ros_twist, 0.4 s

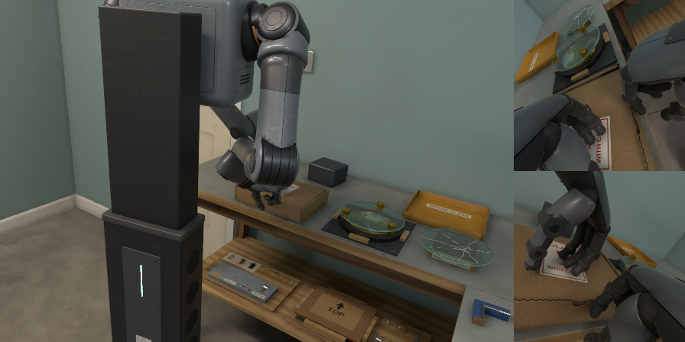R 298 -150 44, 28 -7 -96, 59 -77 23, 8, tips 17 29 124, 25 63 125, 6 44 75, -13 40 67. L 387 -120 74, -1 18 -98, -13 98 18, 51, tips 17 -14 124, 27 -82 125, 6 -80 125, -16 -80 121. Base. Camera -837 -494 622, 88 30 -36, 35 -93 7

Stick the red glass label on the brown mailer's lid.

right_twist: {linear: {x: -0.002, y: 0.000, z: 0.000}, angular: {x: 0.00, y: 0.00, z: 0.00}}
right_gripper: {position: 0.010}
right_thumb: {thumb_x: 0.000, thumb_y: 0.000, thumb_z: 0.000}
right_index: {index_x: 0.001, index_y: 0.004, index_z: -0.001}
right_middle: {middle_x: 0.000, middle_y: 0.000, middle_z: 0.000}
right_ring: {ring_x: 0.000, ring_y: 0.000, ring_z: 0.000}
left_twist: {linear: {x: -0.003, y: 0.000, z: 0.002}, angular: {x: 0.00, y: 0.00, z: 0.00}}
left_gripper: {position: 0.051}
left_thumb: {thumb_x: 0.000, thumb_y: 0.006, thumb_z: 0.000}
left_index: {index_x: -0.001, index_y: 0.001, index_z: -0.001}
left_middle: {middle_x: 0.000, middle_y: -0.003, middle_z: -0.002}
left_ring: {ring_x: 0.000, ring_y: -0.005, ring_z: 0.000}
cmd_vel: {linear: {x: 0.000, y: 0.000}, angular: {z: 0.000}}
